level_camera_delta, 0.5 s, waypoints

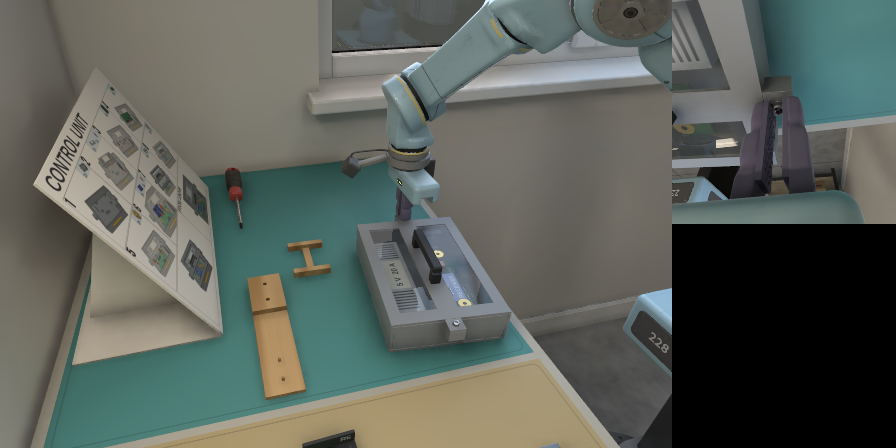R 117 426 668, 1 100 0, -29 0 96, 7. Base. Camera 495, 0 57 82, 100 -1 0

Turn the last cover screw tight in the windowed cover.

R504502498501613500493 B500500500
